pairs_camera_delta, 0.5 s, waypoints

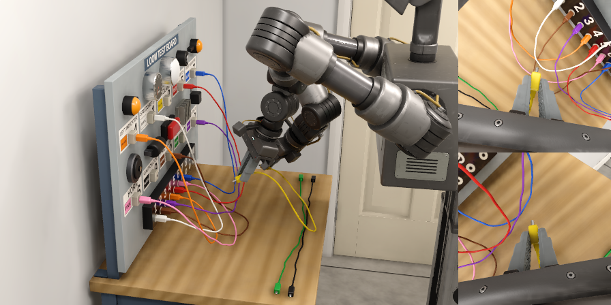R 114 37 1924, -54 56 62, 66 -17 73, 13. L 36 54 1610, -40 80 45, -28 -58 77, 13. Base. Camera 890, 0 -92 -39

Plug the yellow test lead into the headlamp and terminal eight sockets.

R: position x=-29 y=-4 z=-63 rotation rx=-1.6 ry=-28.1 rz=-8.4 grip=-13 | L: position x=+21 y=-149 z=+44 rotation rx=+6.4 ry=+22.1 rz=+15.1 grip=-13 | base forward=+0 left=+0 turn_left=+0.0
